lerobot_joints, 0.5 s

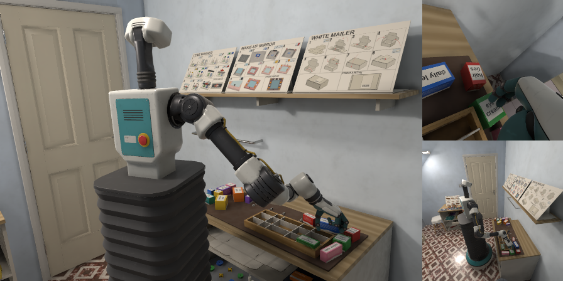R joints -20 46 90 5 -64 93, 294 -593 84, 3 0 -100, 24 -97 1, 68, tips 15 5 124, 24 88 125, 6 89 125, -10 40 66, -21 39 59. Torso joints 460. Base. Camera -876 -661 699, 88 43 -21, 42 -90 -6
{"j1.pos": -20.3, "j2.pos": 46.3, "j3.pos": 89.6, "j4.pos": 5.4, "j5.pos": -64.0, "j6.pos": 93.4, "grip.pos": 71, "thumb_x.pos": 15.1, "thumb_y.pos": 5.5, "thumb_z.pos": 124.5, "index_x.pos": 23.7, "index_y.pos": 88.3, "index_z.pos": 125.3, "middle_x.pos": 6.2, "middle_y.pos": 89.1, "middle_z.pos": 125.2, "ring_x.pos": -9.7, "ring_y.pos": 40.3, "ring_z.pos": 66.1, "little_x.pos": -21.4, "little_y.pos": 38.6, "little_z.pos": 59.3, "t1.pos": 460.1, "forward.pos": 0.0, "left.pos": 0.0, "turn_left.pos": 0.0}

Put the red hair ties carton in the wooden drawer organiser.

{"j1.pos": -14.3, "j2.pos": 49.5, "j3.pos": 78.0, "j4.pos": 16.4, "j5.pos": -44.9, "j6.pos": 65.0, "grip.pos": 72, "thumb_x.pos": 15.2, "thumb_y.pos": 4.6, "thumb_z.pos": 124.5, "index_x.pos": 23.7, "index_y.pos": 89.2, "index_z.pos": 125.3, "middle_x.pos": 6.2, "middle_y.pos": 88.2, "middle_z.pos": 125.2, "ring_x.pos": -9.8, "ring_y.pos": 40.6, "ring_z.pos": 66.2, "little_x.pos": -21.1, "little_y.pos": 38.9, "little_z.pos": 58.7, "t1.pos": 460.1, "forward.pos": 0.0, "left.pos": -0.1, "turn_left.pos": 0.0}
